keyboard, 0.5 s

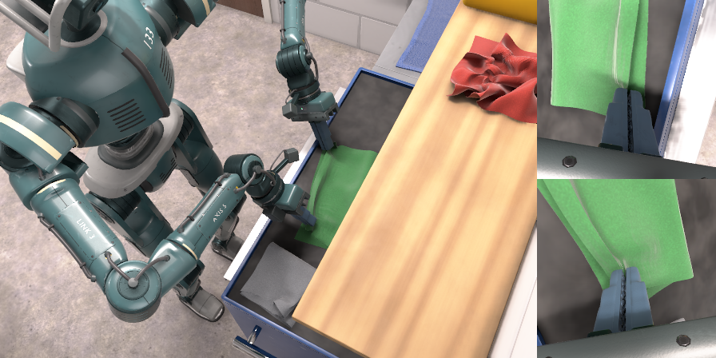R -31 1004 480, 55 83 -14, 73 -55 -42, 2. L 18 1005 672, 30 81 -50, -73 53 43, 2. Base. Camera 1417, -10 86 50, 99 12 0

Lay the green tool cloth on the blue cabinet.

R> z15 L> z15
